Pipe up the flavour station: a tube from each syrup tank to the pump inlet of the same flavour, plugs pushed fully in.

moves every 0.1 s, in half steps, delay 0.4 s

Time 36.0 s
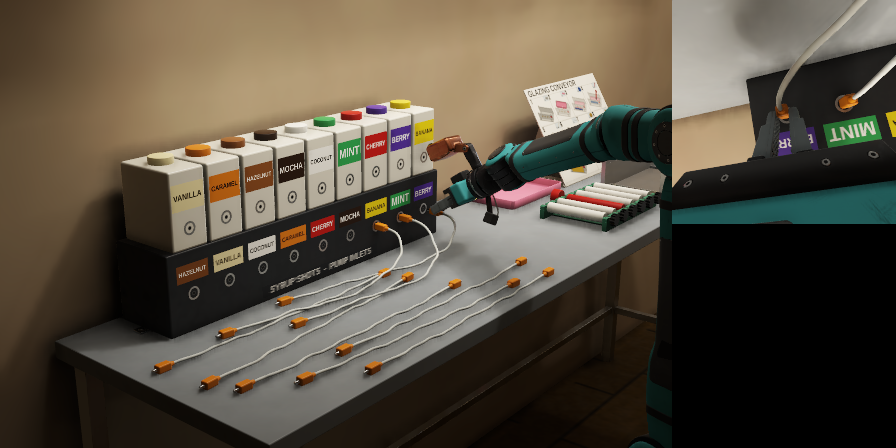C517 R559652773438556555433500426014

R477498519
R477498519
hold
R485498514502500504500
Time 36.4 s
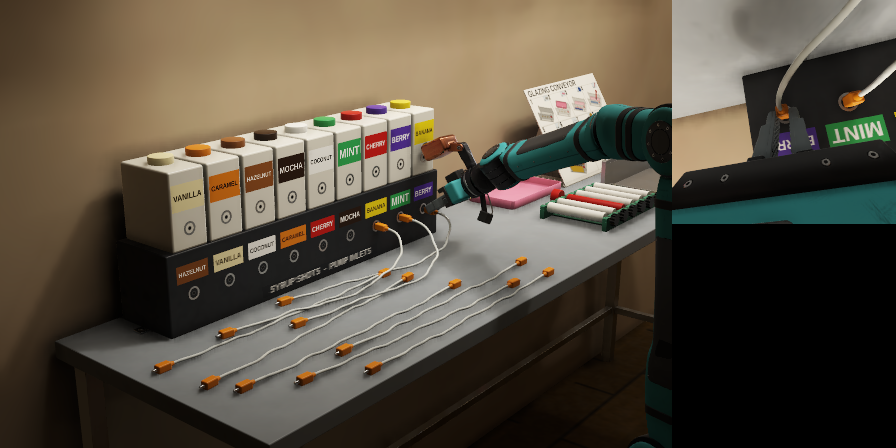C517 R556653776438556555433500425014

R486500513
hold
hold
hold
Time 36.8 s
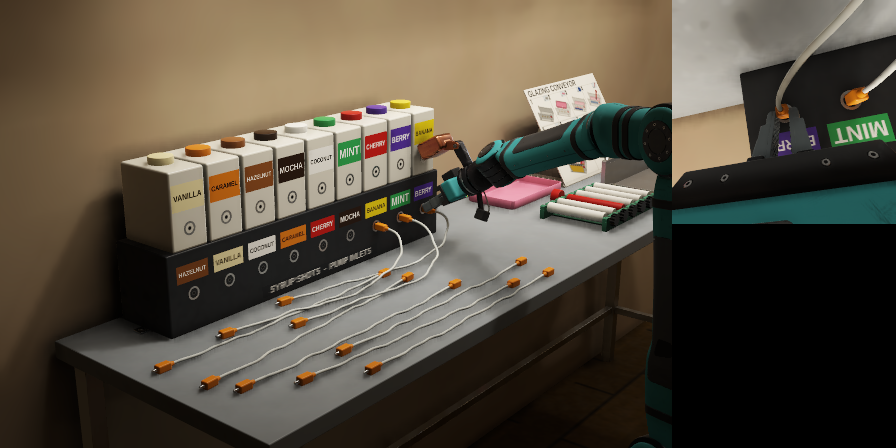C517 R555652777439558554433500425014

R496502502
R505502496503500502500
R506502494
hold
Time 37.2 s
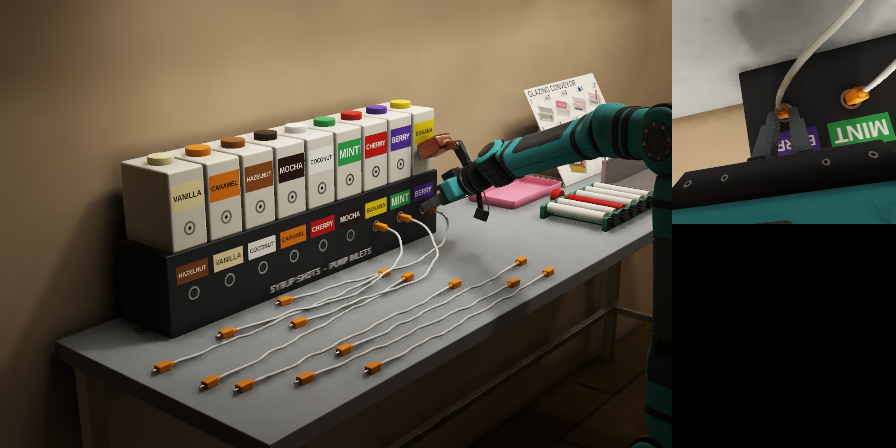C517 R555652778438557554434500425014

R504500493
hold
hold
R502500497498500499511
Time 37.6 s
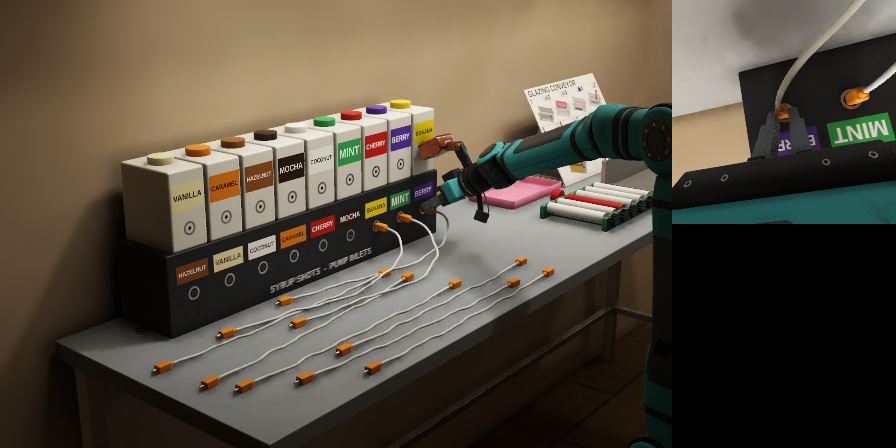C517 R555652778438555555434500425014

R502498497
R509482492
R515460481
R520428461501496498500
R513408436501492498500
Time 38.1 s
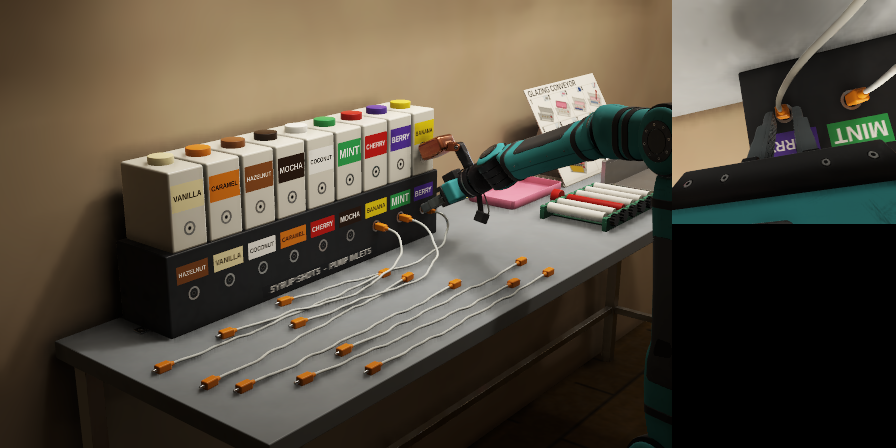C517 R555653777438555555434500425025

R481418404500480496500
R442446377500470493500
R409476358501462491500
R390492350501456491500
